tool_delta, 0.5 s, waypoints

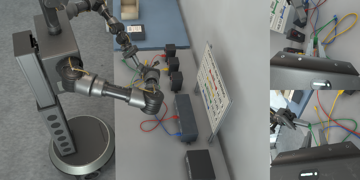R 60 1193 1131, -8 66 75, 78 51 -36, 25. L 23 1232 1221, 50 51 -70, -67 74 6, 13. Base. Camera 2139, 0 78 63, 100 0 0

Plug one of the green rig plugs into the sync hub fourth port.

R500500499 L514460532506514532487
